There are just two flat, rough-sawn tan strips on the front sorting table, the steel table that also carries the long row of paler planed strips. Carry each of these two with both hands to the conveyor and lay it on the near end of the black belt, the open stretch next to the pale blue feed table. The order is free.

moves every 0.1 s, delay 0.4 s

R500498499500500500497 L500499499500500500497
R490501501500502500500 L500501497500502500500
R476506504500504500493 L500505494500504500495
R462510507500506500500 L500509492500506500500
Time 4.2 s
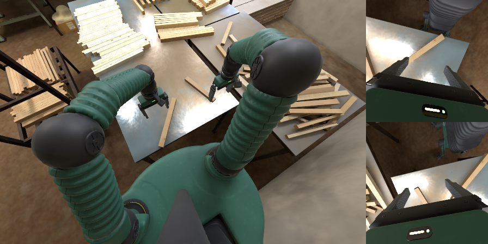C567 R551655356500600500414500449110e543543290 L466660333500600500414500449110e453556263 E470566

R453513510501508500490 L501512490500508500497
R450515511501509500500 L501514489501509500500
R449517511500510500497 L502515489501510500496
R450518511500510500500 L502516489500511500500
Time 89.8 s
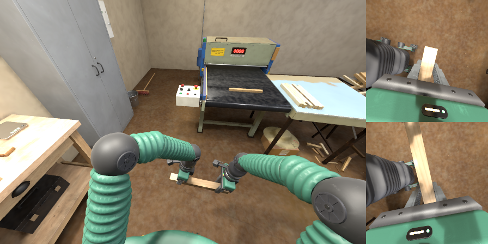C542 R545681321479598504521500598035e565558264 L496681331480598505521500598036e465562291 E512542

B569497484
B571497483
B572496483
B572496483
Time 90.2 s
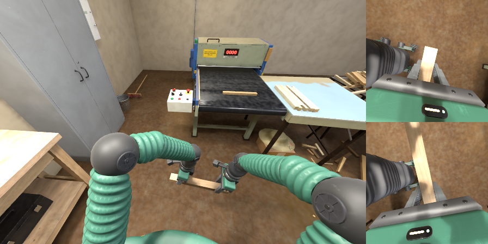C542 R545681321479598504521500598035e565558263 L496681331480598504521500598036e465562290 E512542

B571497483
B571497483
B570496483
B569497484
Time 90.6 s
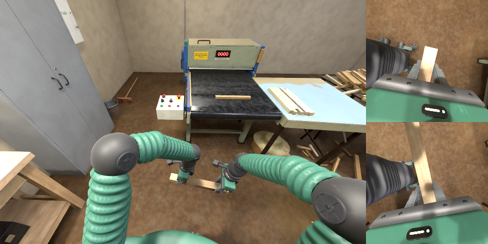C542 R545681321479598504521500598035e566558267 L496681331480598504521500598036e466562294 E512542

B568497484
B565497484
B562497485
B560497486
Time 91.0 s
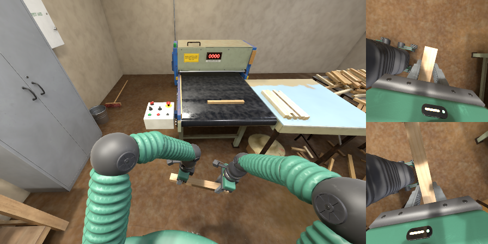C542 R545681320479598504521500598035e565558263 L496681331480598504521500598036e465562290 E512542

B557497487
B553498487
B549498488
B545498489
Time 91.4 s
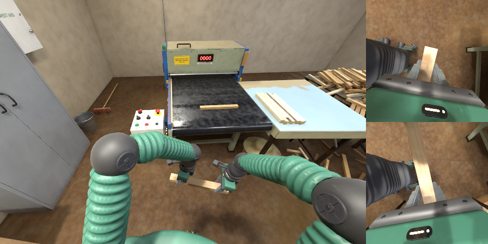C542 R545681320479598504521500598035e564558262 L496681330480598504521500598036e464562290 E512542

B541498490
B536499492
B531499493
B526499494
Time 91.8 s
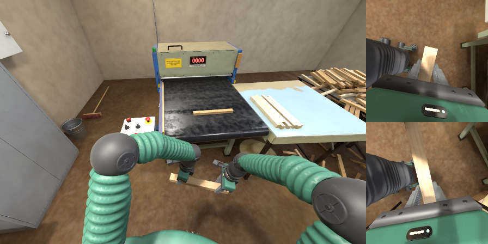C542 R545681320479598504521500598035e564558262 L496681330480598504521500598036e464562289 E512542

B520499495
B515499496
B510500498
hold
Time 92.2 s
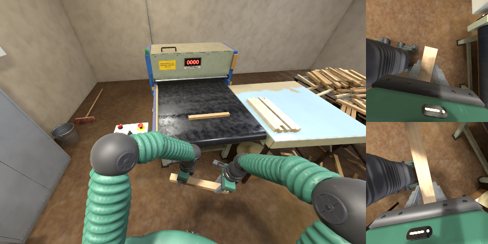C542 R545681320479598504521500598035e564558262 L496681330480598504521500598036e464562289 E512542

B503498501
B508495503
B515492505
B521488507
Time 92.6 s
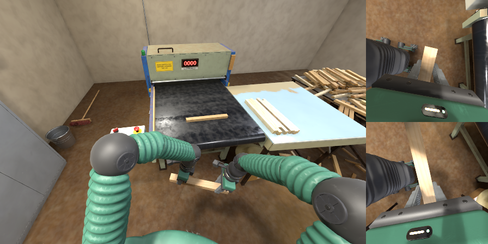C542 R545681320479598504521500598035e564558262 L496681330480598504521500598036e464562289 E512542

B527484510
B534481512
B540478514
B544475515
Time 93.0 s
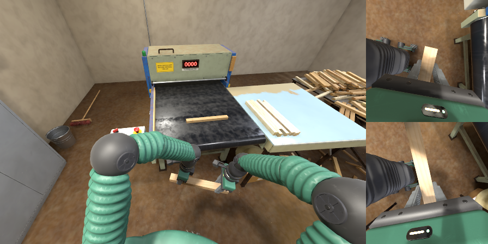C542 R546681321480598505521499598035e566558264 L497681331480598505521499598036e466562291 E512542

B548473517
B553471519
B556469519
B558468520
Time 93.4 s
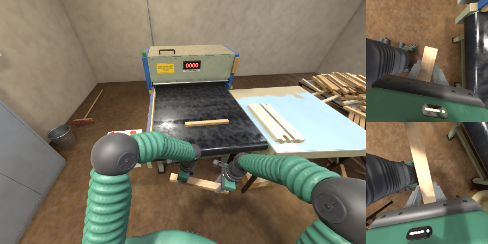C542 R545681321480598504521500598035e565558264 L496681331480598505521500598036e465562291 E512542

B560468521
B560467521
B560467521
B560467521
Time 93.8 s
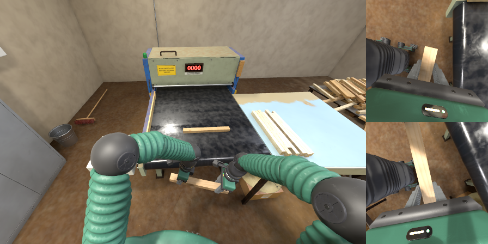C542 R545681321480598504521500598035e565558263 L496681331480598505521500598036e465562291 E512542

B559468520
B556469520
B553471519
B549473517
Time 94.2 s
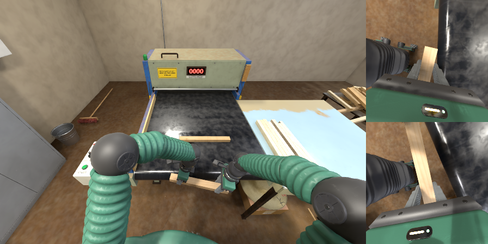C542 R545681321479598504521500598035e566558266 L496681331480598504521500598036e466562293 E512542

B545475515
B540477514
B534481513
B529484510
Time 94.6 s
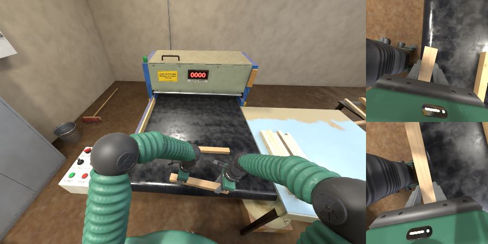C542 R544682320479598504521500598035e564558263 L496681331480598504521500598036e464562290 E512542

B523487508
B516491506
B509495503
hold
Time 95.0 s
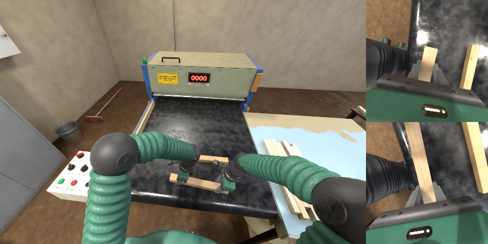C542 R544682320479598504521500598035e563558262 L495681330480598504521500598036e463562289 E512542

hold
hold
hold
hold
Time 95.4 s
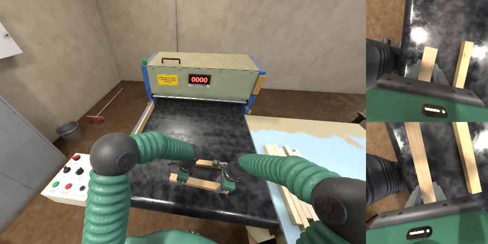C542 R544682320479598504521500598035e563558262 L495681330480598504521500598036e463562289 E512542

hold
hold
hold
R501500512500498500500 L501499509500499500500
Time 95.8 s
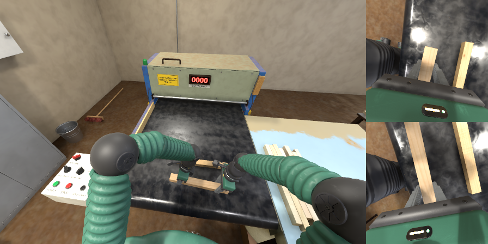C542 R545681321479598504521500598035e564558263 L496681331480598505521500598036e464562290 E512542

R503503526500497500500 L502503520500497500500
R504513532500496500500 L503512525500496499500
R504522531500495500500 L503521523500496499500
R503527521501497500500 L503527515
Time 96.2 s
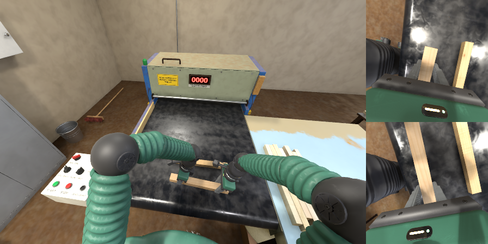C542 R545681321479598504521500598035e564558263 L496681331480598504521500598036e464562290 E512542

R501529509 L501528507501500499500
R500525502 L500525502
R500520499 L501521499
R500515499 L500515499
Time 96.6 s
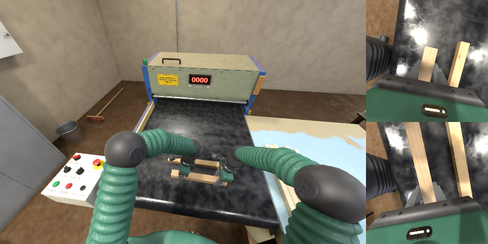C542 R547687333479598502514501599035e567567274 L497686340479598502515501599036e467569298 E512542

R500511499 L500510499
L500504499
R500504499 L500501498500500500500
hold
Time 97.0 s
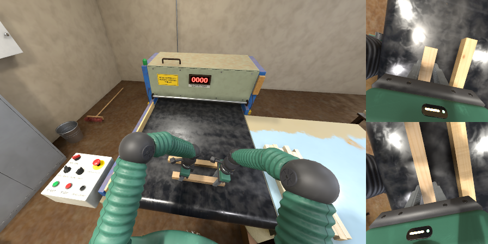C542 R547699336479598502514500599035e568574281 L497698342479598503514500599036e470576304 E512542

hold
R500504499500500500523 L500502499500500501523
hold
hold
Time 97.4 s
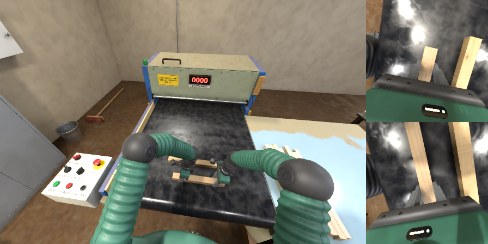C542 R547701336480598503514500599035e568575283 L498701343480598503514500599036e470577305 E512542

hold
L499497498
hold
R499489499500500500508 L499490499500500500508
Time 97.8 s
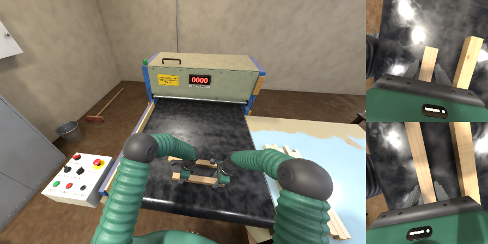C542 R547702336480598503514500599051e568576283 L498702343479598503514500599055e471578305 E512542

R500474500 L500475499
R499459496500500500515 L499459496500500500518
R497449490 L498448490
R495450480e497472467 L495450480
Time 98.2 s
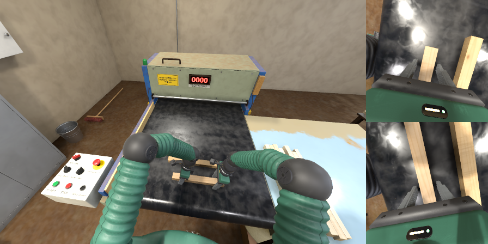C542 R547702336480598503514500599058e568576283 L497701342479598503514500599059e471577305 E512542

R493461467e496473464 L492461467
R492474464 L491475464
R493486468 L493486468
R495494479 L495494479499499500500
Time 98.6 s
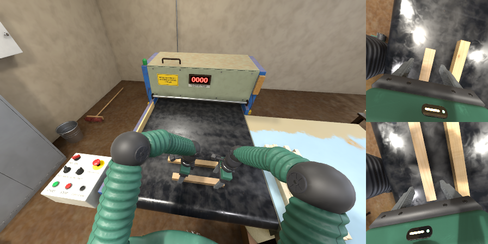C542 R547687334480598503514500599080e566567274 L497686341480598503514500599080e467568297 E512542

R498498491 L498498491
hold
hold
hold
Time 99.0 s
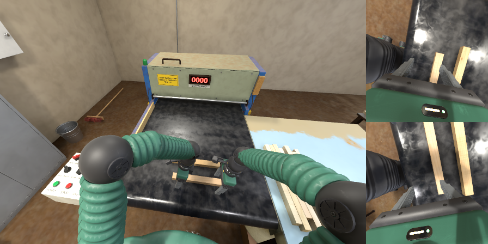C542 R544675323480598504514499599080e563556260 L495675329480598504515499599080e463558285 E512542

hold
R498498499
hold
hold
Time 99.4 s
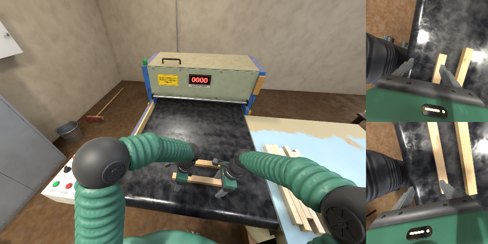C542 R543675319479598503514500599080e563556258 L494674325480598503514500599080e463557283 E512542

R499499499
hold
hold
hold
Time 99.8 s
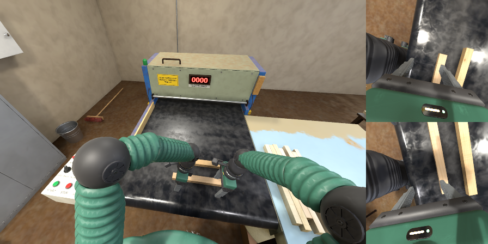C542 R543674319479598503514500599080e562556258 L494674326480598503514500599080e463557283 E512542

hold
hold
hold
hold
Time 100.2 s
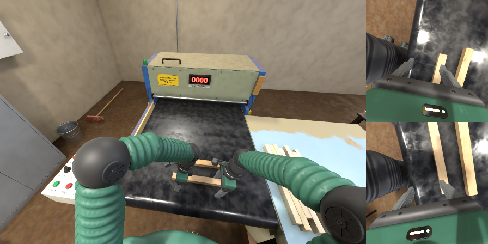C542 R543675319479598503514500599080e562556258 L494674326480598503514500599080e463557283 E512542

hold
hold
hold
hold
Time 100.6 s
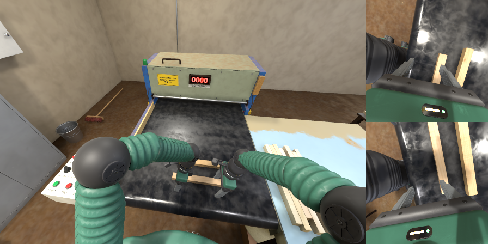C542 R543675319479598503514500599080e562556258 L494674326480598503514500599080e463557283 E512542

done
